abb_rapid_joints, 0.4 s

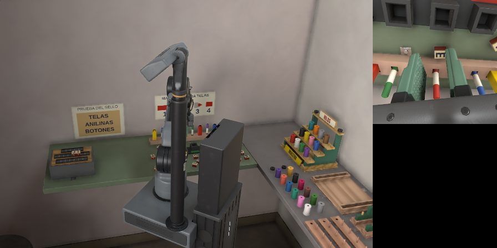R joints 69 34 96 1 51 143, 233 -453 108, 1 2 -100, 54 84 2, 28. Torso joints 526. Base. Camera -564 1139 1095, 39 -79 -47, -89 -45 3
MoveAbsJ [69.4,33.7,95.6,1.1,51.4,142.9], vmax, fine, tool0;
g_MoveTo 28.1;
Set_torso [526.4];
Set_base [0.0,0.0,0.0];

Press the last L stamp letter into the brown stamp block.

MoveAbsJ [80.2,48.2,76.1,0.6,56.4,148.4], vmax, fine, tool0;
